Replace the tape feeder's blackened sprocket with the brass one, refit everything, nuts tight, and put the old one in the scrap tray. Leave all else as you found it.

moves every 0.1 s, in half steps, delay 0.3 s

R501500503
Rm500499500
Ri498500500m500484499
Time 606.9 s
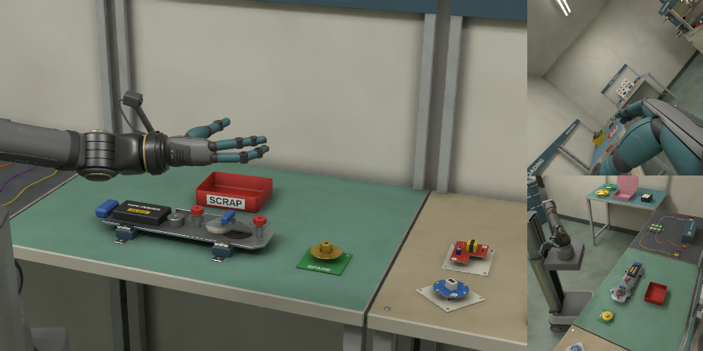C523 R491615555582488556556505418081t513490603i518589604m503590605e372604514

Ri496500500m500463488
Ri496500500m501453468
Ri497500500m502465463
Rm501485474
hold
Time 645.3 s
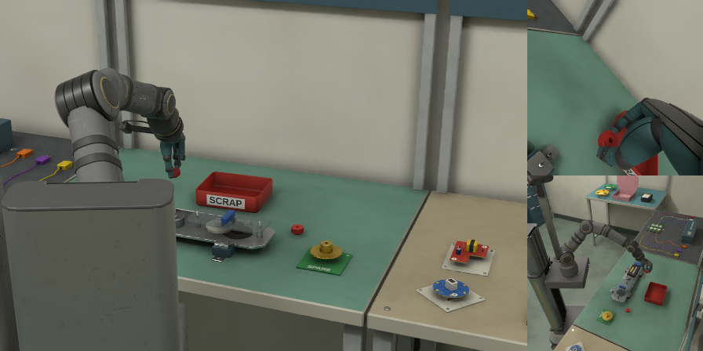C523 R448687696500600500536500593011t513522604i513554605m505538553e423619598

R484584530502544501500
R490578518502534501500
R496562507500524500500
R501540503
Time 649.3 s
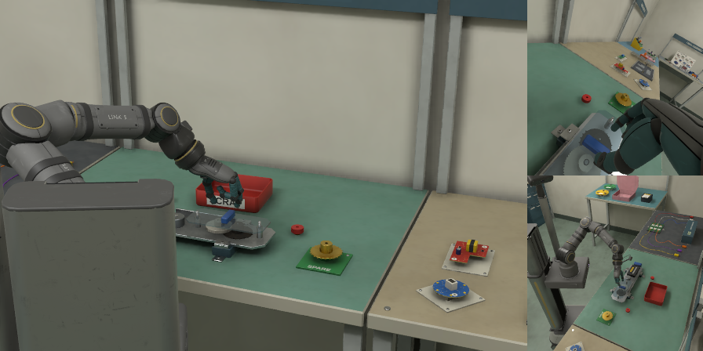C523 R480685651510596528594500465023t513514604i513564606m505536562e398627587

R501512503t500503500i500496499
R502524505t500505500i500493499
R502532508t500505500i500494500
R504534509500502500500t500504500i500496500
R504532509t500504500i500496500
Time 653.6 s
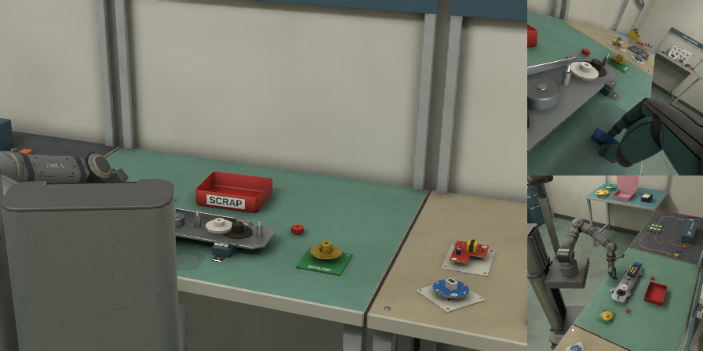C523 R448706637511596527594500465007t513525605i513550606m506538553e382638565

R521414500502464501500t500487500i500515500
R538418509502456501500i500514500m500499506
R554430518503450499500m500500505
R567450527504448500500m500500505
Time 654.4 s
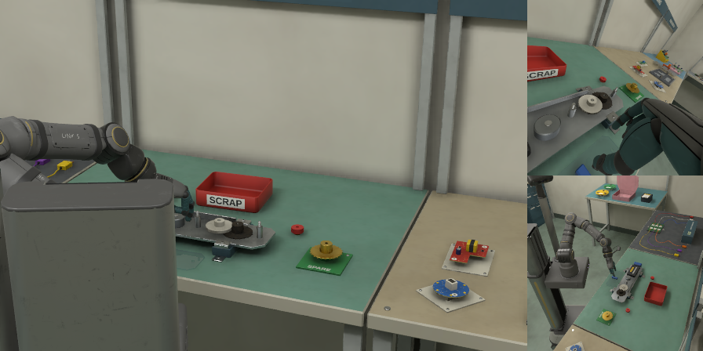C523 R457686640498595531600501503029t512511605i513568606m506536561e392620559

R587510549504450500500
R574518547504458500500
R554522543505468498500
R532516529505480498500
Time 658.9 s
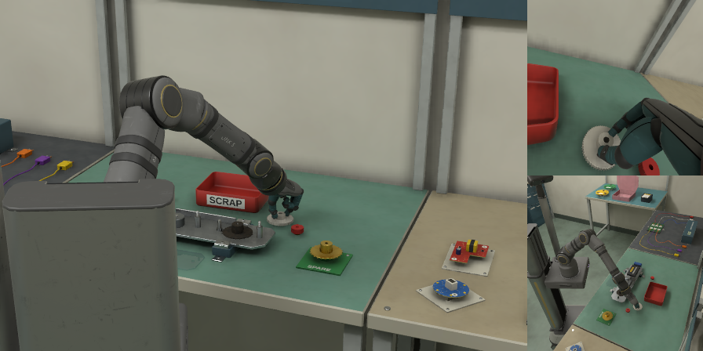C523 R509705678485594531590500544009t513523604i513551606m506538553e452618600

Ri501493498
R500502500t500505499i501494498
Rt500502499i500498499
R500502500500498500500t500499500i500501500
R500500500t500499500i500502500
R500496500t500498500i500502500
R502480496500500500500t500498500i499503500
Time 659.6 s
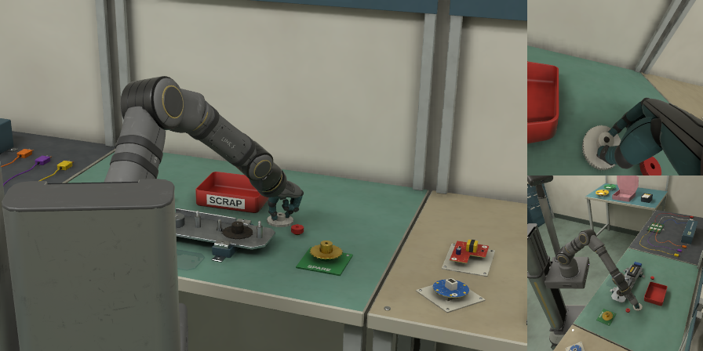C523 R509705678485594532590500544010t513522605i513552606m506537555e452618600

R502458492500502500500t500495500i499506500
R496432478500504500500t500491500i500511500m500499503
R489412462502506501500t499487500i500514500
R472412442502506501500t500492500i501510500m499500505
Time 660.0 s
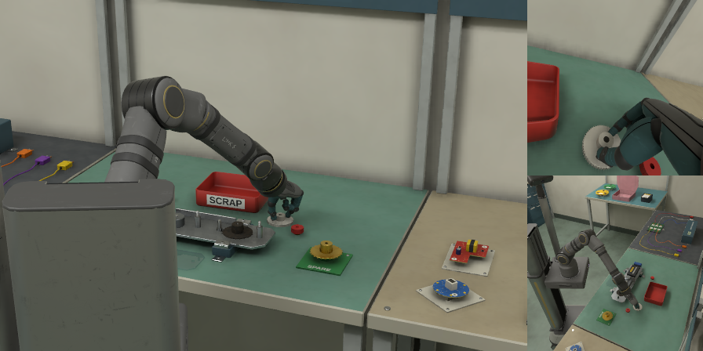C523 R509704678484594532589500545014t513520605i512555606m506537555e452617598

R455424423502508501500t500497500m499500504
R438450409499508502500m500500504
R428472402499508502500m500500502
R422494401499508502500
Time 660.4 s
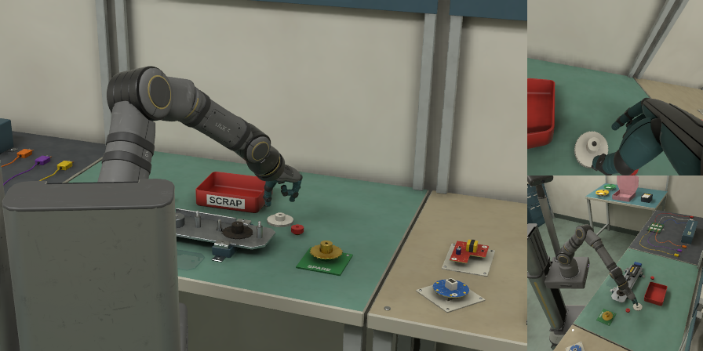C523 R506691672485593533591499542031t513509605i513569606m505536559e444609590

R422508405501508503500
R433520427
R447528451
R469526474
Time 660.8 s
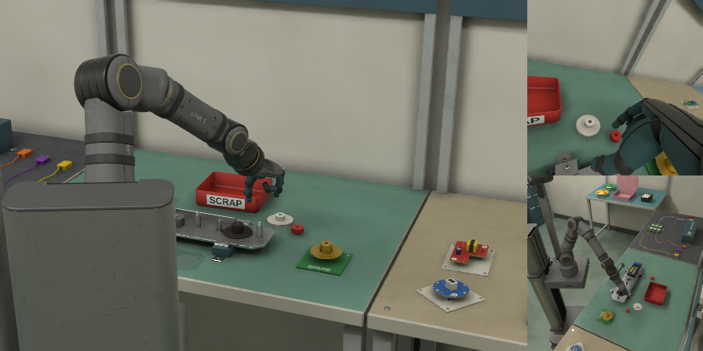C523 R495686657487593534592499538031t513509605i513570606m505536562e434602576

hold
hold
R498502499
hold
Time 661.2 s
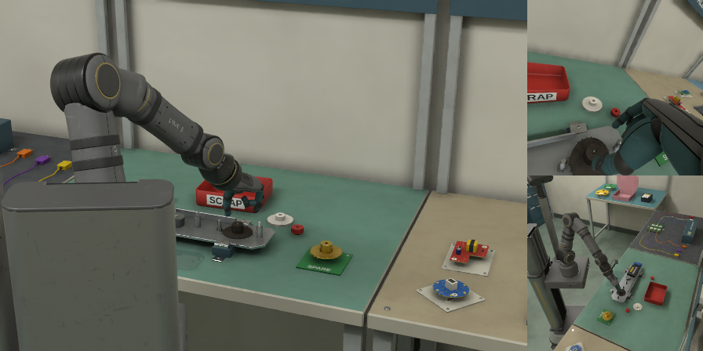C523 R487690649487593534593500536031t513509605i513570606m505536562e430601571

hold
R498512504t500502500
R496524507t500505500i500497500
R495532509
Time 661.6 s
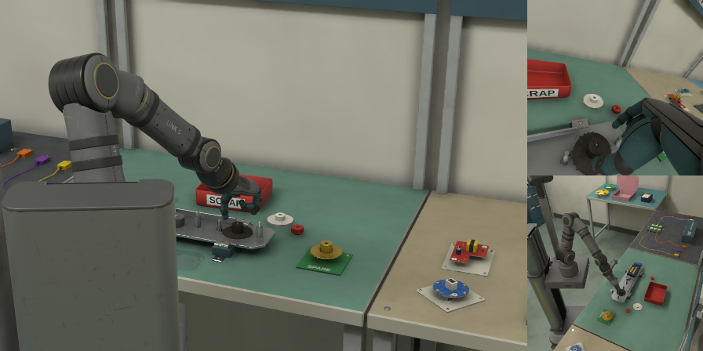C523 R487690648487593534593500536031t513509605i513570606m505536562e430601571

R496534512t500504500i500497500
R496530512500502500500t500504500i500496500
R497526510t500504500i500495500
Rt500504500i500494500
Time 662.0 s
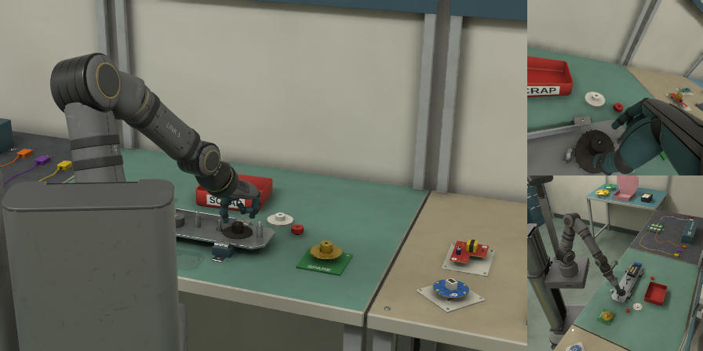C523 R486694649487593534593500536026t513513605i513567606m505536562e431602575

Rt500504500i500493500
Rt500504500i500493500
Rt500505500i500493500
Rt500505500i500492500
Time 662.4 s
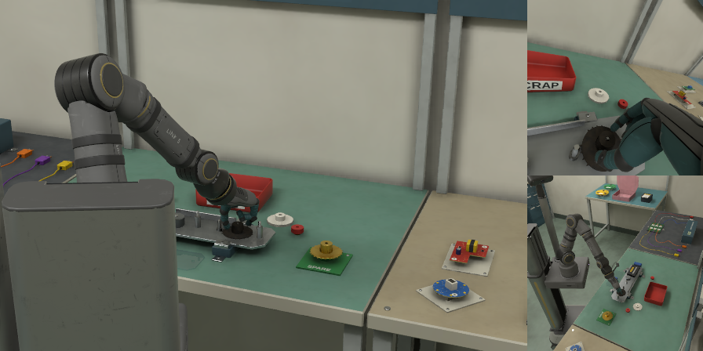C523 R486698651487593534593500536019t513518605i513561606m505536562e431603577

R499500502t500505500i500497499
Rt499501500i500494499
Rt500505498i501490497
Rt501510497i502485496m500500497
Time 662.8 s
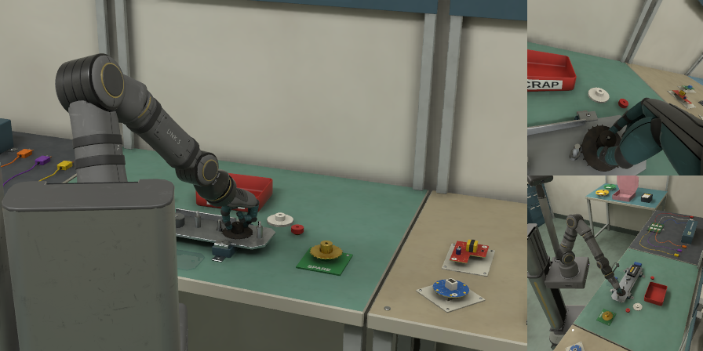C523 R486698651487593534593500536011t513522605i513556607m505536562e431603577

Rt501513496i502483495
R500490500t501512497
R500474500m500500497
R499450502i503484495
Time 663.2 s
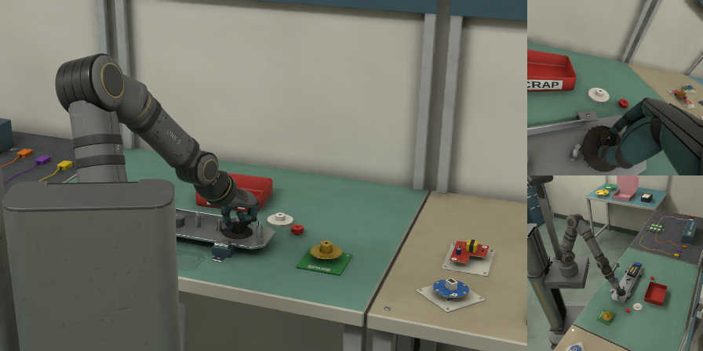C523 R486698651487593534593500535009t513524604i512554606m505537560e431603578

R499430502m500500497
R497422521
R498428558i502486495m500500497
R495444597t502514496i501487496
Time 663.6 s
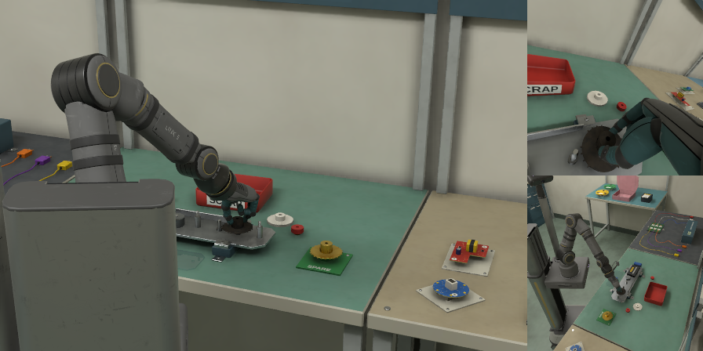C523 R486692651487593534593500536009t512523605i513553606m505537557e429602574

R493468626t501506498m500500498
R492486641m500501498
R491498625t499497502i499503502m500500508
R494504583t499499502i499502502
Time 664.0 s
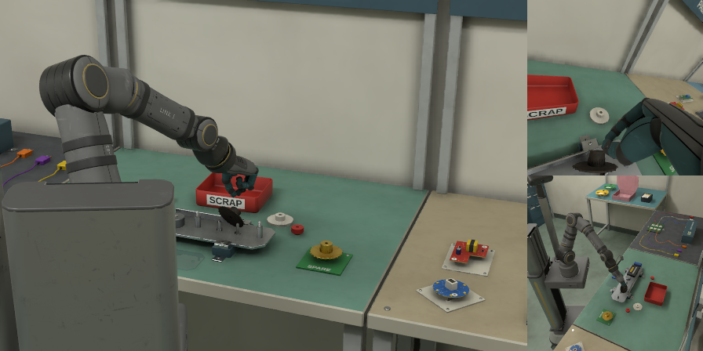C523 R485682663487593534593500536000t513533602i514542603m505537554e425605579

R498504542i500501502
Rt500503501i500498501
Rt500504500
Rt500505500
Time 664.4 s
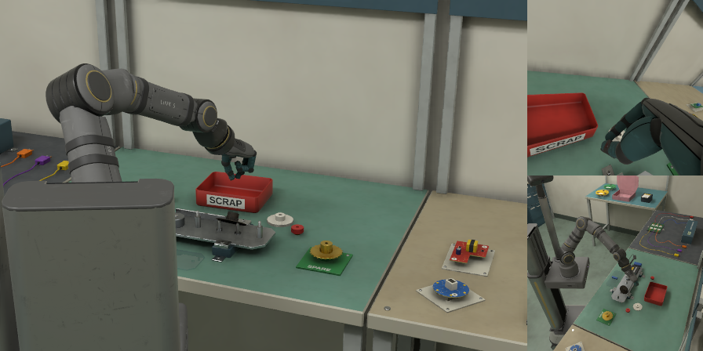C523 R484682678487593534594500535000t513531604i514544605m505537561e424612590

Rt501504499i501496499
R502498496497502501500m500500499
R502492488493508501500t500495500i499505501m500500499
R502488476487518502500t500483500i498519501m500500501
R500486462480528503500t500478500i498528501m500500501
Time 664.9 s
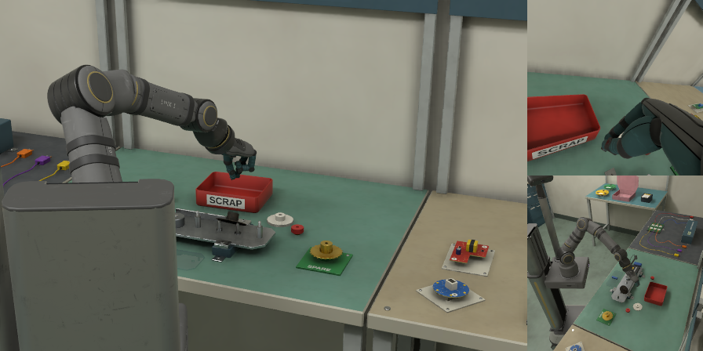C523 R484682679487593534593500536000t513533605i514542605m505537562e425612591

R502488451473534504500i499522499
R502492446470538504500t500490499
R502496446469540503500
R501500448468542505500
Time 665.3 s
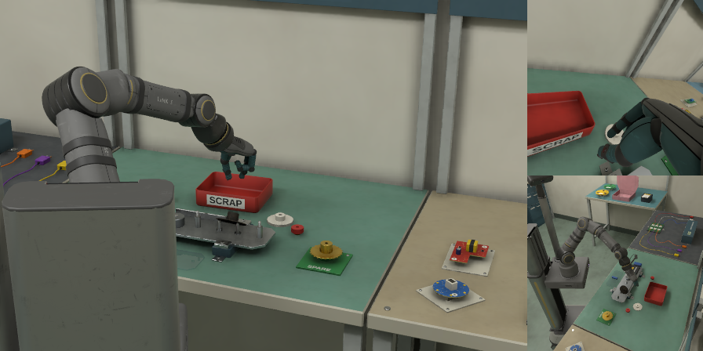C523 R484680675489595529596504526021t513516605i513562607m505537562e420614591

R502506451468542505500
R502518451468542505500
R501528457469540503500
R499536468473532504500
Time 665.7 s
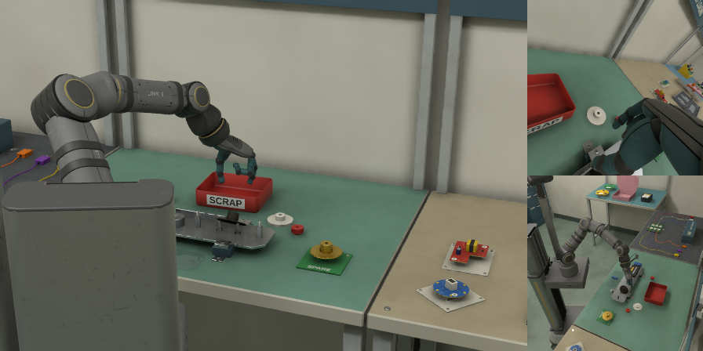C523 R484680666491599514600509504030t513510604i512569606m505537562e416619594

R497536480480524503500
R499526490
hold
hold
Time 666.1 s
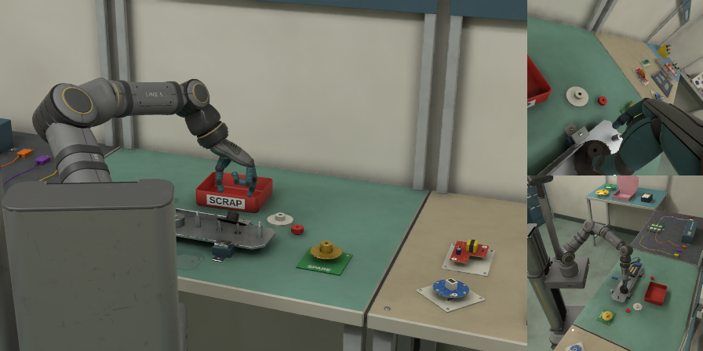C523 R484684659490600501598510482031t513510604i512569606m505537562e416624599

R500502500
hold
hold
R500512500t500505500i500497500
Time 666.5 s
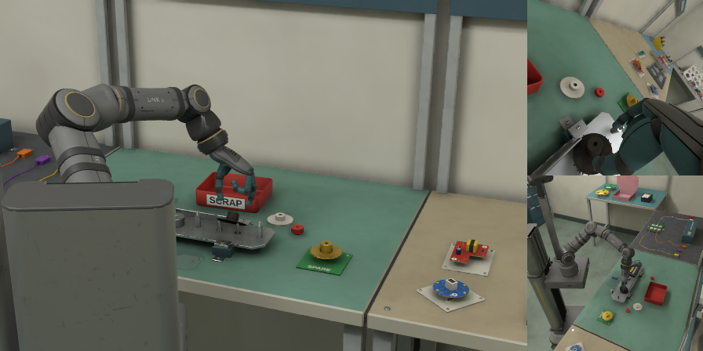C523 R484687658489599498597510477031t513510604i512569606m505537562e416625600

R500524500t500506500i500496500
R498534499i500495500
R498536499t500504500i500495500
R498532499t500504500i500494500
R498526499i500494500
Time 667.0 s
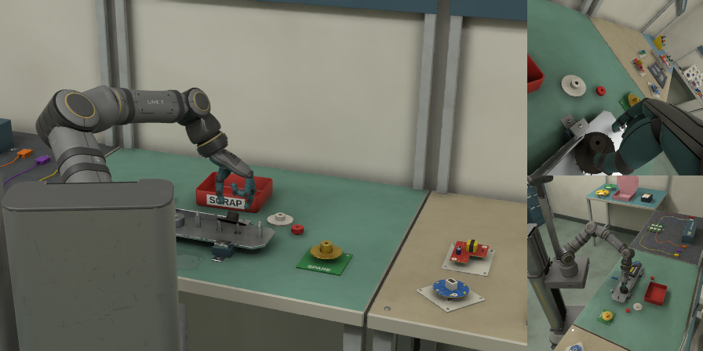C523 R484690658489599498597510477024t513515604i512566606m505537562e416626601

R497518501t500504500i500494500
Rt500504500i500494500
R500504500t500504500i500494500
Rt500504500i501493500
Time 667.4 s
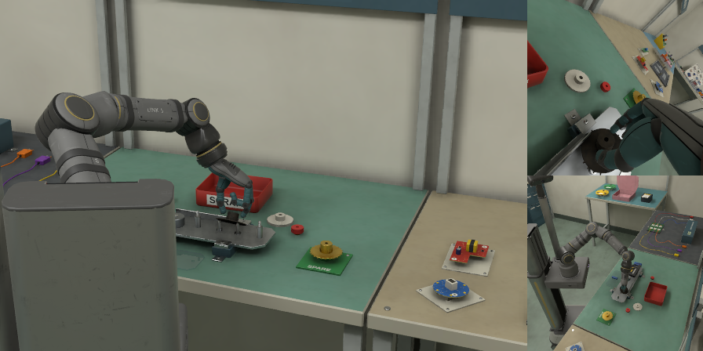C523 R483694658489599498597510477017t513519604i513559606m505537562e415628602

Rt500504500i501493500
Rt500502500i501496499
Rt500507498i501492497m500500499
Rt501512496i502488495m500500497
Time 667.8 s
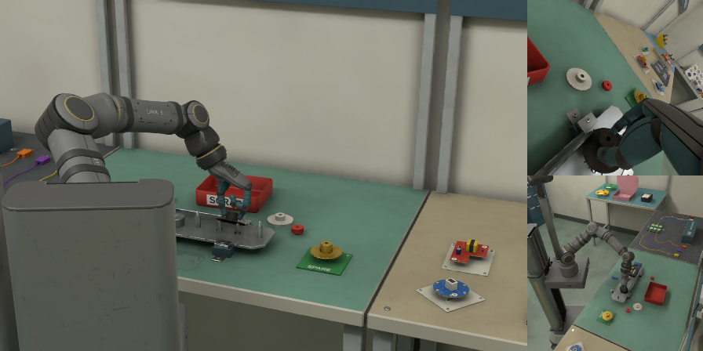C523 R483695658489599498597510477011t513522605i513554606m505537562e415628602

R500498500t501513497
R501490498t501513497i502488496m500500497
R499478497m500500497
R499470497
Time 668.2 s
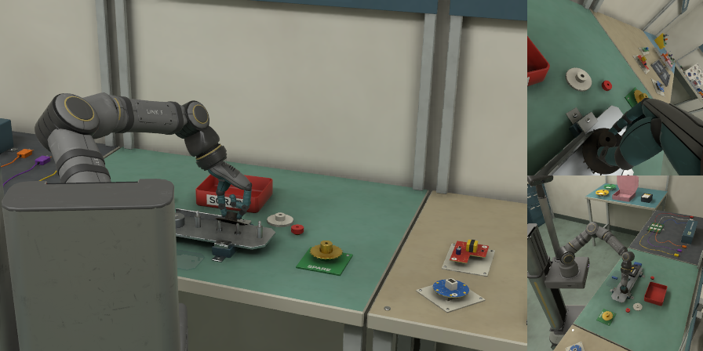C523 R483695658489599498597510477010t513522604i514552605m505537560e415628602

R501462498m500500497
R501450498503500499500
R502440505508498498500
R501440537516496495500m500500498
